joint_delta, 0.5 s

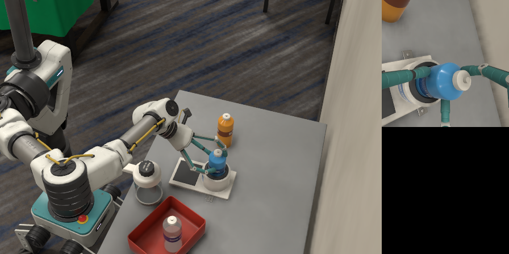R joints 112 28 -102 113 -122 60 -48, 615 77 128, 63 31 -71, 70 -62 35, 53, tips 0 -33 198, 29 17 199, -29 17 199. Torso joints 261. Camera 910 -819 1324, -26 62 -74, 92 40 1

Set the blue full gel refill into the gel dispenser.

R500501500500501500499507t500496500i504502500m498502500
